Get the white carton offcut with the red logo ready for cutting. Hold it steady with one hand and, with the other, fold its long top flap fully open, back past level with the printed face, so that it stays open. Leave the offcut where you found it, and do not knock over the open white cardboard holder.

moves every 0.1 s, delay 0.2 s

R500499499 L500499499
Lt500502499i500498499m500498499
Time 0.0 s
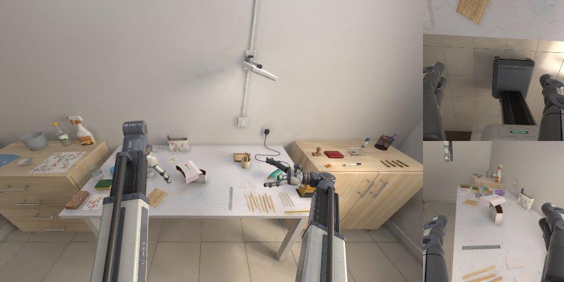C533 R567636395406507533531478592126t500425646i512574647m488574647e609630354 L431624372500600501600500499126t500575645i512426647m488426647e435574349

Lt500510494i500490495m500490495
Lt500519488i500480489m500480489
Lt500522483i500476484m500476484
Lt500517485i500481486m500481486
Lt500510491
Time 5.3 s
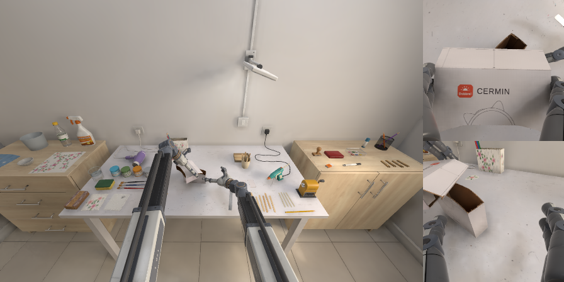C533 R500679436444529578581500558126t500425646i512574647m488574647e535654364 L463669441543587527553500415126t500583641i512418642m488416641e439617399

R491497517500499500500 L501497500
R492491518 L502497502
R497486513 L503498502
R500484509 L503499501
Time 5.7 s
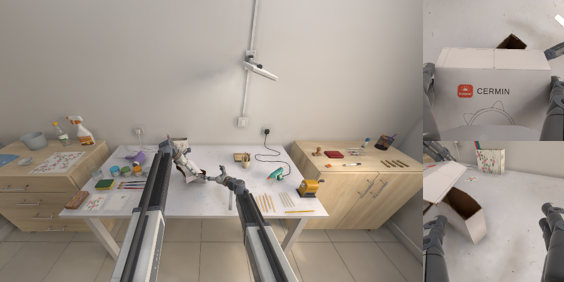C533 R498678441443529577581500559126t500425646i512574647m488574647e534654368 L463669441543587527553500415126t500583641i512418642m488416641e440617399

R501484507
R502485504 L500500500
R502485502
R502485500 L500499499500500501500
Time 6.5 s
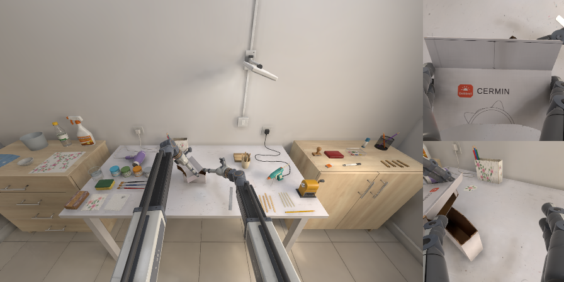C533 R498667446443529577581500559126t500425646i512574647m488574647e534645373 L464669442542587526553500415126t500583641i512417642m488416641e441617400

R500500499t500499500 L500499499500500501500
R501504499
R501506499
R501507498
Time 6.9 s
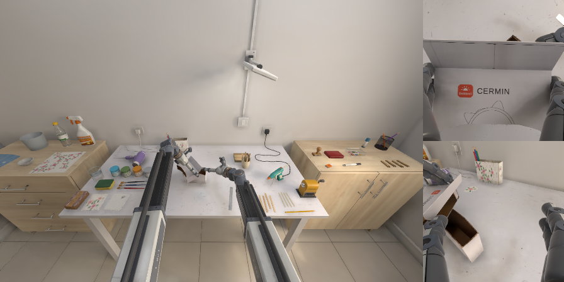C533 R498666445443529577581500559126t500425646i512574647m488574647e534644373 L464669442541588525553500415126t500583641i512418642m488416641e441617401

R503507495
R509506487
R515504479
R519499475
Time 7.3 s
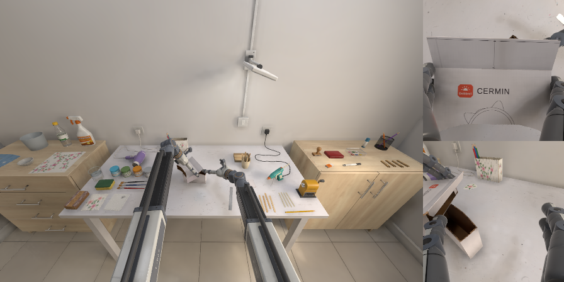C533 R499670444443529577581500559126t500424646i512574647m488574647e534646373 L464670442541588525553500415126t500583641i512418642m488416641e441617401

R518494477
R512494485
hold
hold
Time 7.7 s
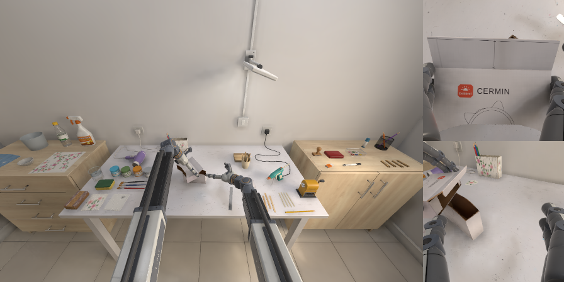C533 R506670435444529577581500559126t500424646i512574647m488574647e540647364 L464669442541588525553500415126t500583641i512418642m488416641e441617401

hold
R502496496 L501499500t500497502m500503502
R505495492 L501500500t500499501i500501501m500501501
R508492488 Lt500501499i500499499m500499499
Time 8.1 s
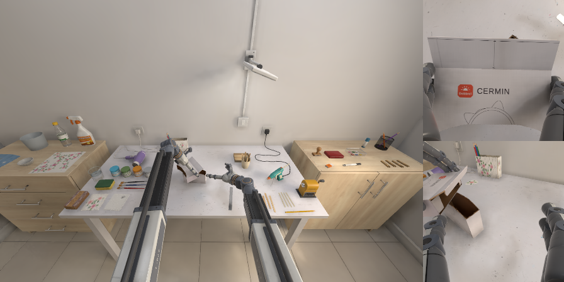C533 R507670434443529577581500559126t500424646i512574647m488574647e541646362 L464670442541588525553500415126t500583641i512418642m488416641e441617401

R510490486 L500498499t500502498i500498498m500498498
R510488486 L498491497t500503498i500497498m500497498
R510486486 L494480494t500504497i500495497m500496497
R509484486 L490468489t500512490i500487491m500488492
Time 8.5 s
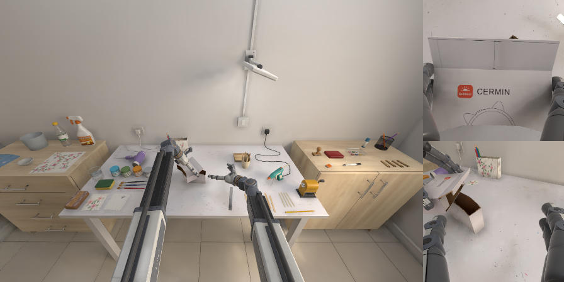C533 R511667430444529577581500559126t500424646i512574647m488574647e543644358 L464669442541588525553500415126t500585639i512416640m488414639e441617401

R509483487 L488461485t500514489i500485490m500487491
R508482489 L487458481t500511491
R507481490 L488459478
R505481492 L489464478
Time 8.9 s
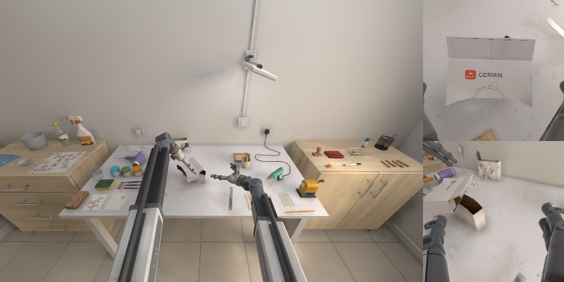C533 R514660424444530577581500559126t500424646i512574647m488574647e546639353 L460656437541588526553500415126t500598630i512403632m488402631e438607397

R504483494 L491470479
R503487496 L493478483
R502490496 L495484487
L497492493
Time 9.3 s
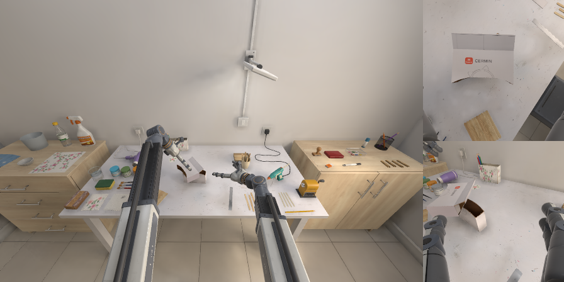C533 R517653422444530577581500559126t500424646i512574647m488574647e548633349 L455642429541588526553500415126t500601627i512400630m488401631e434595389

L499496497
hold
hold
hold
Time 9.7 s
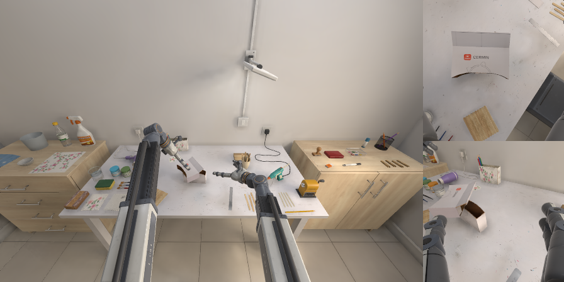C533 R517652421444530577581500559126t500424646i512574647m488574647e549631349 L454640426541588525553500415126t500601627i512400630m488401631e433592386

hold
hold
hold
hold
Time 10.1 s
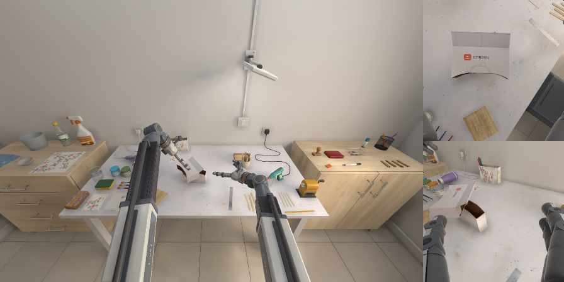C533 R517652421443529577581500559126t500424646i512574647m488574647e549631349 L454640426541588525553500415126t500601627i512400630m488401631e433592386

hold
hold
hold
hold
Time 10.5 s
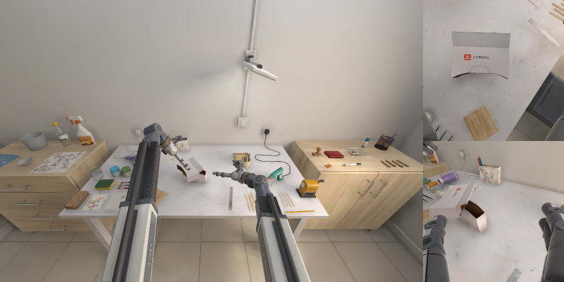C533 R517652421443529577581500559126t500424646i512574647m488574647e548631349 L454640426541588525553500415126t500601627i512400630m488401631e433592386

done
